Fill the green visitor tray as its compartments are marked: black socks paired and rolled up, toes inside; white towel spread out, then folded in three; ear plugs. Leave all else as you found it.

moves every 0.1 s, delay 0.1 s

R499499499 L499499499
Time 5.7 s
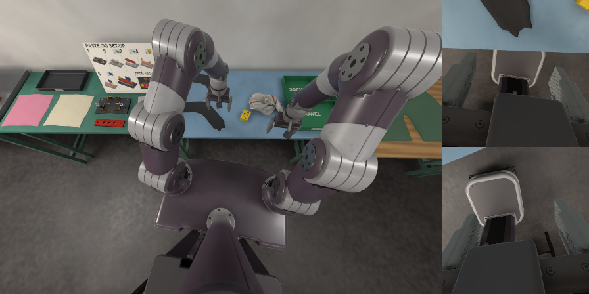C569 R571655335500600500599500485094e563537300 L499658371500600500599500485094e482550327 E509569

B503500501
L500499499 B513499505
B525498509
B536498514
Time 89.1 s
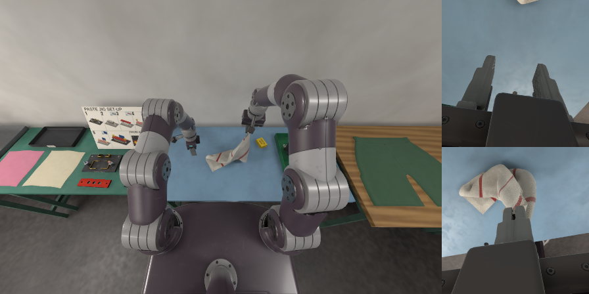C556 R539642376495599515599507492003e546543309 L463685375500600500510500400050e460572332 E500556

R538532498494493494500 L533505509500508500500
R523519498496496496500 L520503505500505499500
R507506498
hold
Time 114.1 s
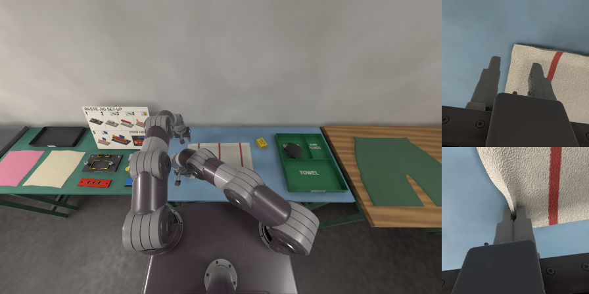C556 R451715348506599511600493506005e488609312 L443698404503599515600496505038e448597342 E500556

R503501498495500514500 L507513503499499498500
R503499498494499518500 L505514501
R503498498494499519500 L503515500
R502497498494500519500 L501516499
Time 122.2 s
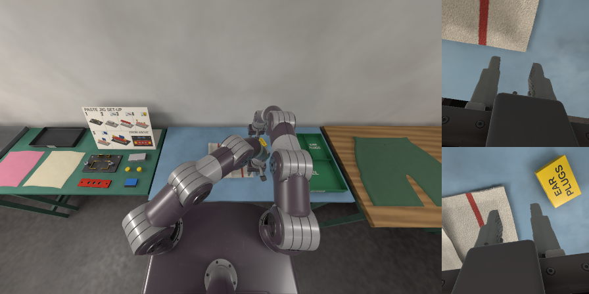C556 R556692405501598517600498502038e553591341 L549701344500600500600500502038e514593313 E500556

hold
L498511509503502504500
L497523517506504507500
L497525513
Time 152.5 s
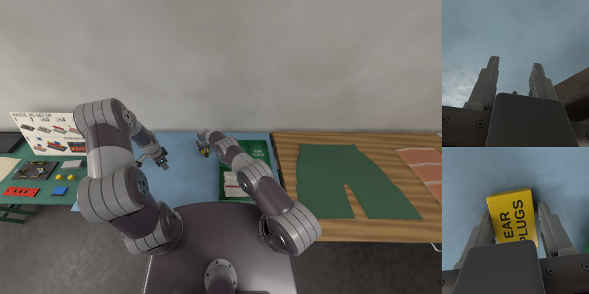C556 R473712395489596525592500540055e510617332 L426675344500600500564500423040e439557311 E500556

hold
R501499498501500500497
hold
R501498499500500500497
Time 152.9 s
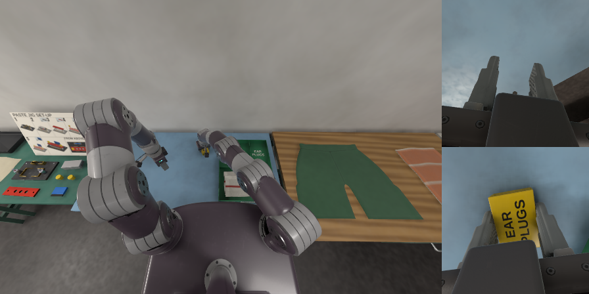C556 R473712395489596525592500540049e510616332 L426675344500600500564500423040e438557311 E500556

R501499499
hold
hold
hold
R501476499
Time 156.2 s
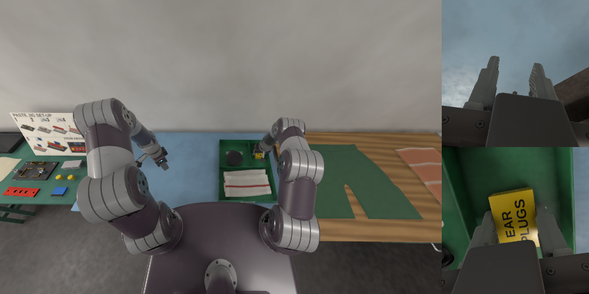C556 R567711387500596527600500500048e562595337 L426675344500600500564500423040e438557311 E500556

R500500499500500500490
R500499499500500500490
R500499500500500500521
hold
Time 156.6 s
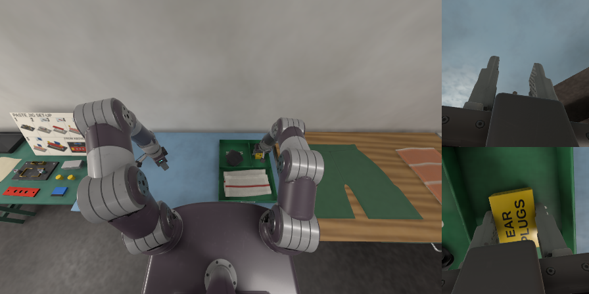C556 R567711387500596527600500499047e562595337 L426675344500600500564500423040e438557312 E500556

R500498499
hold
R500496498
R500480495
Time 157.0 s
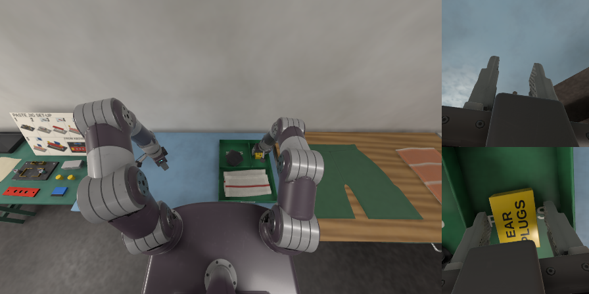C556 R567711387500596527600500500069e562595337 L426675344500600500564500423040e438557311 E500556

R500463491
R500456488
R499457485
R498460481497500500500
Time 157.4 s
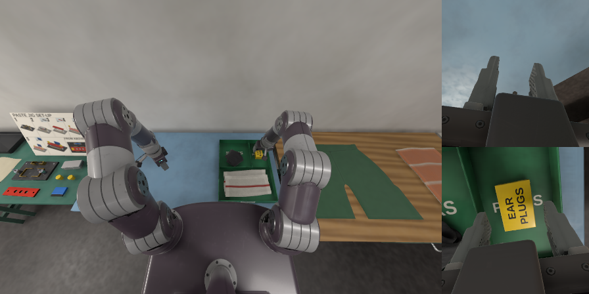C556 R567698384500596528600500499069e561582333 L426675344500600500564500423040e438557311 E500556

R497463476493500500500
R496466470490500500500
R495468466489500500500
R494469463488499500500
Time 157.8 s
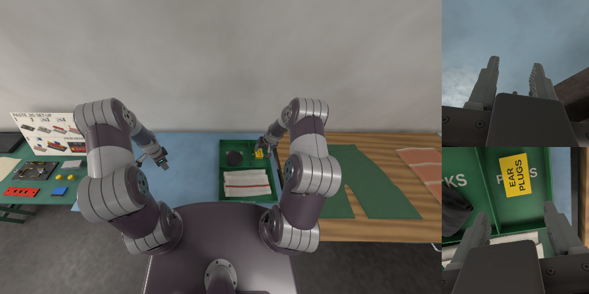C556 R565681374500598520600500499069e560565326 L426675344500600500564500423040e438557311 E500556

R494471465488500500500
R496483478
R499494492497500500500
hold
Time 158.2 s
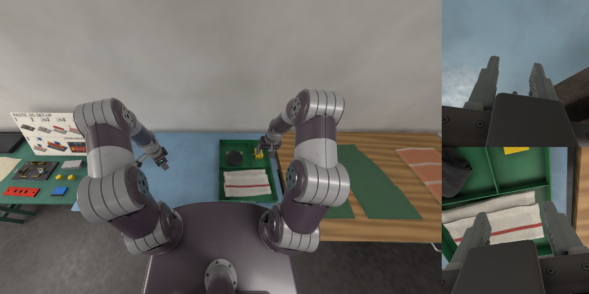C556 R563670362500600507600500499069e558555319 L426675344500600500564500423040e438557312 E500556

hold
hold
hold
hold
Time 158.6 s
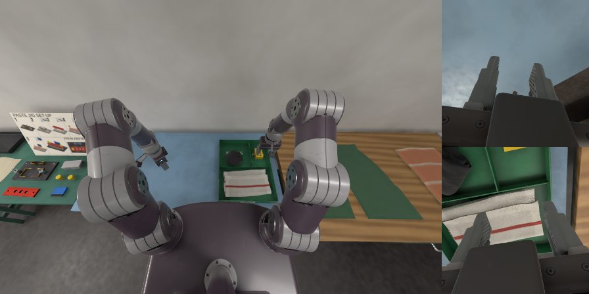C556 R563670361500600505600500500069e558555319 L426675344500600500564500423040e438557311 E500556

hold
R500499499
hold
hold
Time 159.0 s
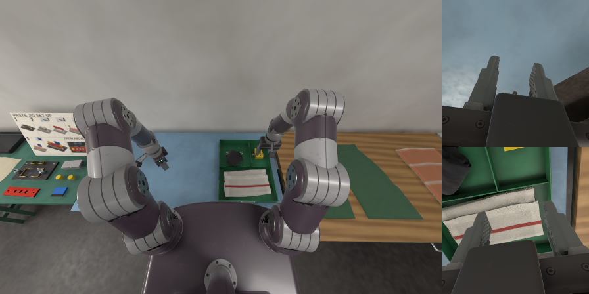C556 R563670362500600505600500500069e558555319 L426675344500600500564500423040e438557312 E500556

hold
hold
hold
hold
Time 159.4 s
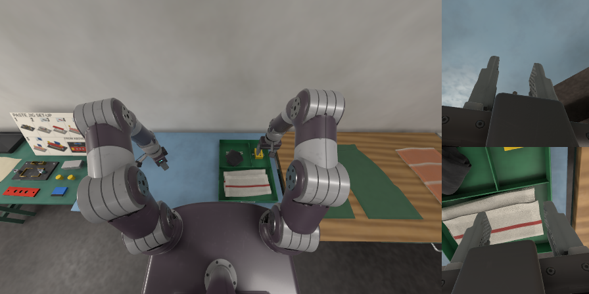C556 R563670361500600505600500500069e558555319 L426675344500600500564500423040e438557312 E500556

done
